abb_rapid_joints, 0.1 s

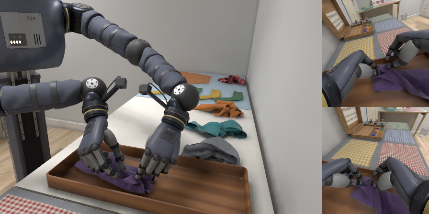R joints 54 2 -71 75 2 -92 138, 643 30 67, 51 30 -81, 47 -88 -4, 8, tips 15 30 124, 15 63 126, 6 44 74, -10 40 66, -22 39 59. L joints 70 15 -79 33 122 -58 -42, 676 71 55, -27 -33 -91, -67 74 -7, 0, tips 15 -40 126, 17 -52 126, 6 -45 63, -10 -43 56, -22 -42 51. Torso joints 659. Base. Camera 1056 -220 401, -69 64 -34, 67 74 4
T_ROB_R: MoveAbsJ [53.7,1.9,-71.3,74.8,2.4,-91.6,137.6], vmax, fine, tool0;
T_ROB_R: g_MoveTo 7.9;
T_ROB_R: Set_thumb [15.1,30.2,124.2];
T_ROB_R: Set_index [15.3,62.6,125.5];
T_ROB_R: Set_middle [6.2,43.6,73.9];
T_ROB_R: Set_ring [-9.9,40.2,65.9];
T_ROB_R: Set_little [-21.6,39.2,59.5];
T_ROB_L: MoveAbsJ [70.3,15.2,-79.3,32.7,122.2,-57.6,-42.2], vmax, fine, tool0;
T_ROB_L: g_MoveTo 0.0;
T_ROB_L: Set_thumb [14.9,-40.3,125.8];
T_ROB_L: Set_index [16.7,-52.4,125.9];
T_ROB_L: Set_middle [6.3,-44.7,63.0];
T_ROB_L: Set_ring [-10.5,-43.0,55.7];
T_ROB_L: Set_little [-22.0,-41.6,51.0];
Set_torso [658.6];
Set_base [0.0,0.0,0.0];

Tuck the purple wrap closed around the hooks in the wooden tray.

T_ROB_R: MoveAbsJ [53.2,0.7,-71.5,71.6,1.6,-89.2,138.0], vmax, fine, tool0;
T_ROB_R: g_MoveTo 8.1;
T_ROB_R: Set_thumb [15.0,30.4,124.2];
T_ROB_R: Set_index [15.2,62.3,125.5];
T_ROB_R: Set_middle [6.1,43.7,73.3];
T_ROB_R: Set_ring [-10.0,40.5,65.3];
T_ROB_R: Set_little [-21.4,39.2,59.5];
T_ROB_L: Set_thumb [17.0,-63.7,117.0];
T_ROB_L: Set_index [20.6,-30.8,116.7];
T_ROB_L: Set_middle [6.3,-44.5,63.1];
T_ROB_L: Set_ring [-10.7,-43.4,55.4];
T_ROB_L: Set_little [-21.6,-41.5,51.1];
